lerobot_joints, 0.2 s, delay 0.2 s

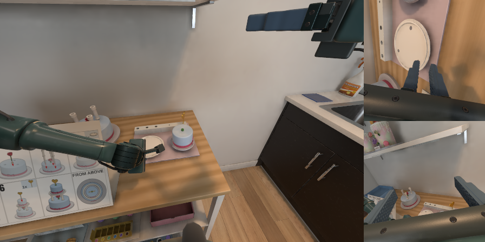R joints 71 55 -23 131 -104 59 33, 421 -130 521, 71 70 -7, 70 -71 -4, 110. L joints 96 44 -123 122 -147 69 16, 480 189 74, 64 8 -77, -76 -9 -64, 20. Torso joints 445. Base. Camera 116 6 528, 80 6 -59, 7 -100 0
{"right_j1.pos": 71.3, "right_j2.pos": 55.4, "right_j3.pos": -23.0, "right_j4.pos": 131.2, "right_j5.pos": -103.9, "right_j6.pos": 58.6, "right_j7.pos": 32.6, "right_grip.pos": 100, "left_j1.pos": 95.6, "left_j2.pos": 43.7, "left_j3.pos": -123.2, "left_j4.pos": 122.5, "left_j5.pos": -146.6, "left_j6.pos": 68.6, "left_j7.pos": 16.3, "left_grip.pos": 18, "t1.pos": 445.0, "forward.pos": 0.0, "left.pos": 0.0, "turn_left.pos": 0.0}

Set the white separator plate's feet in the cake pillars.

{"right_j1.pos": 71.2, "right_j2.pos": 55.4, "right_j3.pos": -23.0, "right_j4.pos": 131.2, "right_j5.pos": -104.0, "right_j6.pos": 58.6, "right_j7.pos": 32.6, "right_grip.pos": 100, "left_j1.pos": 92.0, "left_j2.pos": 41.3, "left_j3.pos": -124.5, "left_j4.pos": 115.2, "left_j5.pos": -149.6, "left_j6.pos": 63.5, "left_j7.pos": 17.2, "left_grip.pos": 18, "t1.pos": 445.2, "forward.pos": 0.0, "left.pos": -0.2, "turn_left.pos": 0.0}
